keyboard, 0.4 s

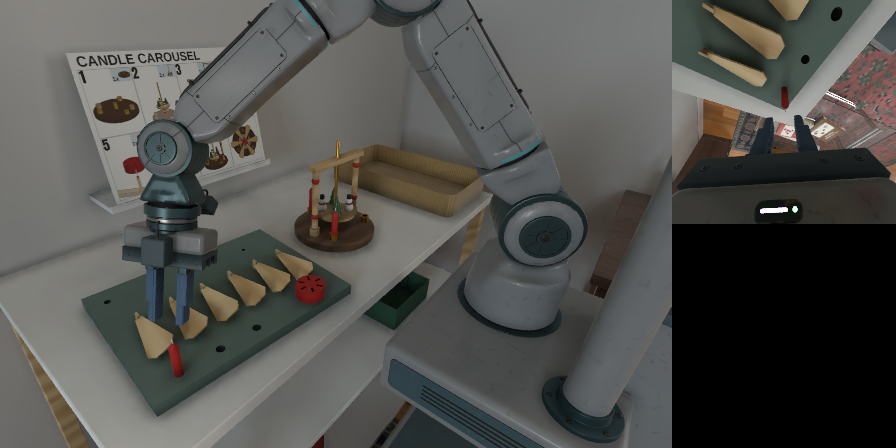R -216 374 416, -6 94 -33, 99 1 -15, 28. Base. Camera 504, 2 48 88, 100 -4 0

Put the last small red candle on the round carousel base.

> f19 s7
